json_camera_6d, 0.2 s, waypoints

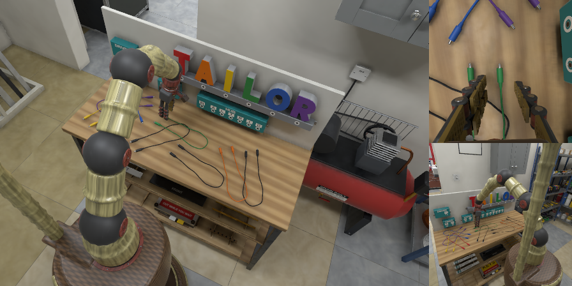R -222 -149 1436, -20 50 84, 49 -69 53, 45. Base. Camera 1164, 9 -57 -82
{"arm": {"position": [-0.222, -0.149, 1.436], "rotation": [-0.848, -0.518, 0.109, 0.492, -0.694, 0.525], "gripper": 0.045}, "base": [0.000, 0.000, 0.000]}

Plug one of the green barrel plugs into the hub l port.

{"arm": {"position": [-0.223, -0.140, 1.449], "rotation": [-0.853, -0.512, 0.105, 0.484, -0.698, 0.528], "gripper": 0.022}, "base": [0.000, 0.000, 0.000]}
